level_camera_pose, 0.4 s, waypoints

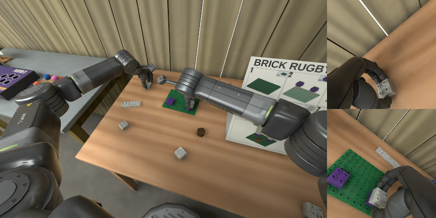R 86 460 420, 0 100 0, 40 0 91, 40, tips 15 19 124, 24 74 125, 6 74 125, -10 40 64, -22 40 58. L -123 483 597, 0 100 0, -33 0 -95, 34, tips 15 -22 124, 24 -73 126, 6 -68 125, -10 -40 66, -22 -39 59. Base. Camera 502, -6 76 65, 100 7 0
R521615355500600500540500591040t500500500i500500500m500500500r500500500l500500500 L469621399500600500467500405034t500500500i500500500m500500500r500500500l500500500 B500500500

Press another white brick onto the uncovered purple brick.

R522615355500600500540500592039r500500502l501500501 L469621399500600500468500405012t501478495i499513497m500512496r500500498l500499498 B500499500
